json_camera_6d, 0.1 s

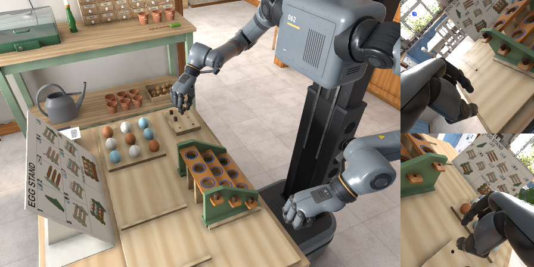R -64 -97 1181, -3 82 57, -67 41 -62, 11, tips 17 27 123, 25 65 125, 6 44 75, -13 40 66. L 245 222 759, -11 78 61, 98 0 18, 10, tips 17 -27 123, 25 -64 125, 6 -44 75, -13 -40 66. Base. Camera 812, -2 -77 -63
{"right": {"position": [-0.064, -0.097, 1.181], "rotation": [0.744, 0.400, -0.536, -0.668, 0.412, -0.620], "gripper": 0.011, "thumb": [0.017, 0.027, 0.123], "index": [0.025, 0.065, 0.125], "middle": [0.006, 0.044, 0.075], "ring": [-0.013, 0.040, 0.066]}, "left": {"position": [0.245, 0.222, 0.759], "rotation": [-0.138, -0.620, 0.772, 0.984, -0.001, 0.176], "gripper": 0.010, "thumb": [0.017, -0.027, 0.123], "index": [0.025, -0.064, 0.125], "middle": [0.006, -0.044, 0.075], "ring": [-0.013, -0.040, 0.066]}, "base": [0.000, 0.000, 0.000]}

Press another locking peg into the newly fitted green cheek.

{"right": {"position": [-0.075, -0.106, 1.202], "rotation": [0.632, 0.441, -0.637, -0.775, 0.366, -0.516], "gripper": 0.013, "thumb": [0.017, 0.026, 0.123], "index": [0.026, 0.066, 0.125], "middle": [0.006, 0.044, 0.075], "ring": [-0.013, 0.041, 0.066]}, "left": {"position": [0.245, 0.222, 0.759], "rotation": [-0.139, -0.620, 0.773, 0.984, -0.001, 0.176], "gripper": 0.010, "thumb": [0.018, -0.027, 0.123], "index": [0.025, -0.065, 0.125], "middle": [0.006, -0.044, 0.075], "ring": [-0.013, -0.040, 0.067]}, "base": [0.000, 0.000, 0.000]}
